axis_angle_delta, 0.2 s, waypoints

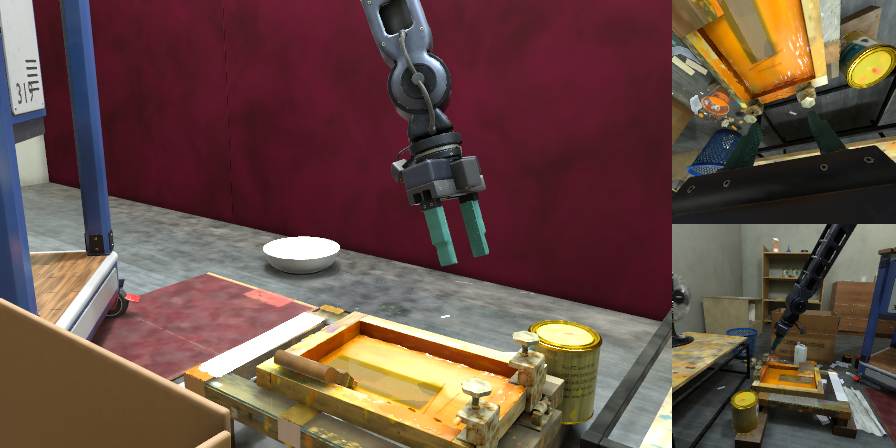R 896 -400 206, 20 -35 -91, 78 62 -6, 64. Camera 638 -1156 451, 11 96 -26, 99 -12 0

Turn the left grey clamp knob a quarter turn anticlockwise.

position: 4.7 -0.8 -3.8; rotation: -0.30 -0.40 -0.87 8.1
